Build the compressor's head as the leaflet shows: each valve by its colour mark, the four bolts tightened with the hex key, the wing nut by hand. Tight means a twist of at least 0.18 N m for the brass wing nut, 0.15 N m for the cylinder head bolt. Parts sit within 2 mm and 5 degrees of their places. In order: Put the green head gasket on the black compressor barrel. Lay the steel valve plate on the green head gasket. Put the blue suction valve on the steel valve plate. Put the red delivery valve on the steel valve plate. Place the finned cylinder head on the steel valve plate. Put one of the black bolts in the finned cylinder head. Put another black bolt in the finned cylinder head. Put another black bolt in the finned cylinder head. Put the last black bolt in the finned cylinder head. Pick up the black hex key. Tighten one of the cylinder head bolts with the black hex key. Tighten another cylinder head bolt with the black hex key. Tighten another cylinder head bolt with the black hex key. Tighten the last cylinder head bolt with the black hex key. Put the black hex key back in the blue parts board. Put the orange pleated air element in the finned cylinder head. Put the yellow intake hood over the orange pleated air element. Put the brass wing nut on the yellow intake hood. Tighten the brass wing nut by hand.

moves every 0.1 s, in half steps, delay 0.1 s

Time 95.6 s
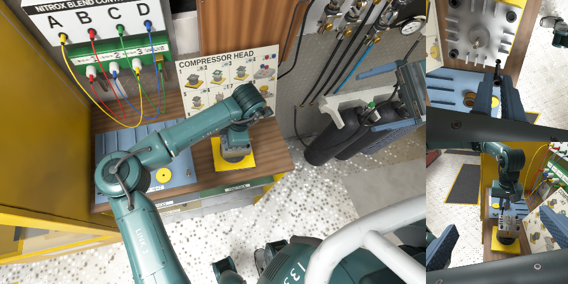C565 R584604323405528488479469593110e667634279 L510656323485599498514500401012e457605281

L503504501502500499500
L504510500503500497500
L503512501
L500510500502500499500
L502510499
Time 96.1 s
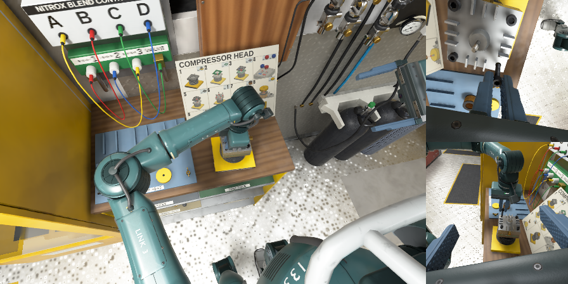C565 R584604323405528488479469593110e667634279 L511658323486599500514502401012e457606281

L502512499
L500512500
L500512500
L500510500
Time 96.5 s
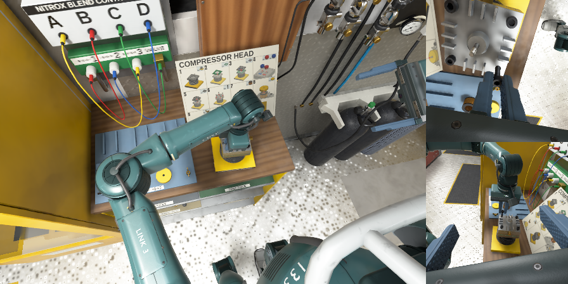C565 R584604323405528488479469593110e667634279 L511661323486599500514502401012e457607281

L500510500
L500512500
L500512500
L500510500
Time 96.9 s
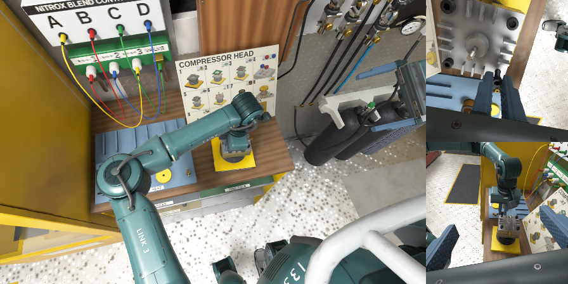C565 R584604323405528488479469593110e667634279 L511663323486599500514502401012e457608281

L500510500
L500510500
L500510500
L500506500
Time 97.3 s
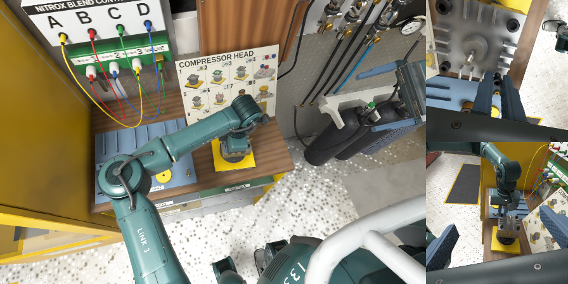C565 R584604323405528488479469593110e667634279 L511665323486599500514502401012e457610281

hold
hold
L500500500500500500515
L500500500500500500504
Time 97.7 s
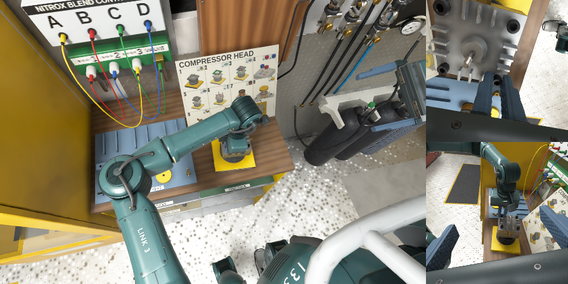C565 R584604323405528488479469593110e667634279 L511666323486599500514502401012e457610281

hold
hold
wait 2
L497482499500500500504
L488466496
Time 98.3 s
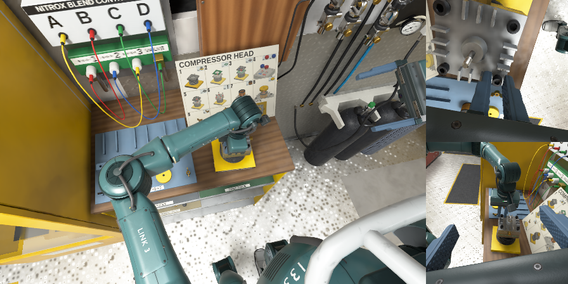C565 R584604323405528488479469593110e667634279 L511666323486599500514502401016e457610281

L453472488501500497500
L419488479500498496500
L403504474500498496500
L400518473499498496500
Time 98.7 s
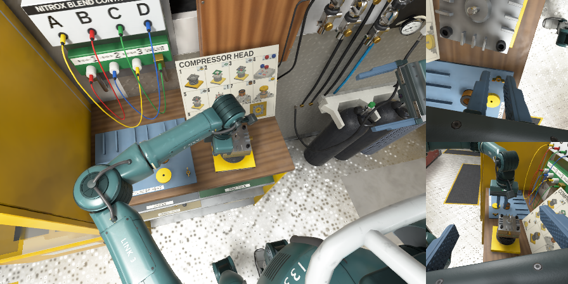C565 R584604323405528488479469593110e667634279 L498661320488599501514503401020e448608275

L402528472499498496500
L402530472499498496500
L400530473499498496500e445506427
L401530475500498496500e451500426
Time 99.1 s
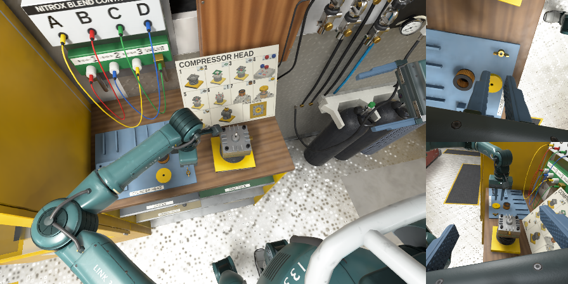C565 R584604323405528488479469593110e667634279 L476667314491600500516502401020e432610260

L403530474500498496500
L403530474499496496500
L401528475499496496500
L402530472
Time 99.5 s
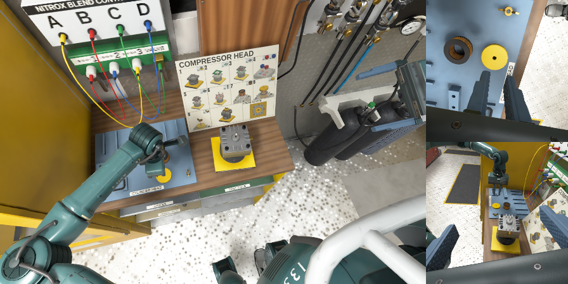C565 R584604323405528488479469593110e667634279 L454674308495600500518501402020e423611244

L403530474501498497500
L401530475500498496500
L403530474500498496500
L405530476
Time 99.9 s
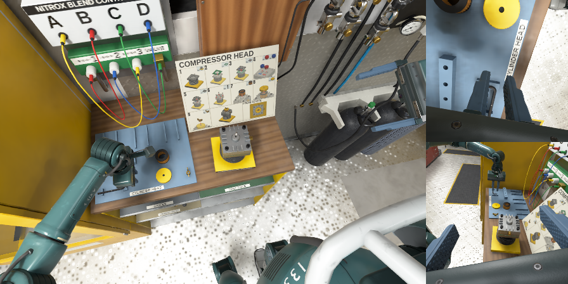C565 R584604323405528488479469593110e667634279 L432680302498600500519501402020e418613231

L419524479499498498500
L436518483499498498500
L455512489
L471508492500498500500e499492492
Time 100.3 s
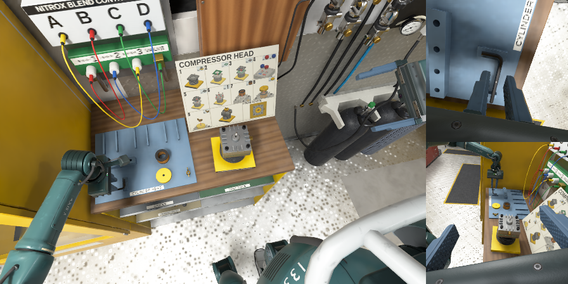C565 R584604323405528488479469593110e667634279 L416685297500600500521500402020e417614225

L486504497
hold
hold
hold
